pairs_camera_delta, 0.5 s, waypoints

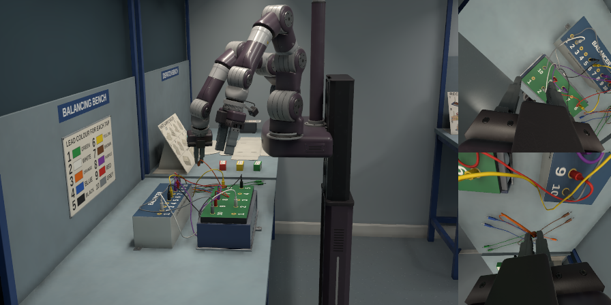R -120 27 1943, -6 85 52, -98 4 -17, 10. L -14 -11 1526, -21 97 12, -48 -21 85, 50. Base. Camera 696, -2 -97 -24

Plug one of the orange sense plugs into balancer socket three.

R: position x=+2 y=+44 z=-150 rotation rx=-25.3 ry=+30.1 rz=+10.7 grip=-10 | L: position x=+0 y=+0 z=+0 | base forward=+0 left=+0 turn_left=+0.0
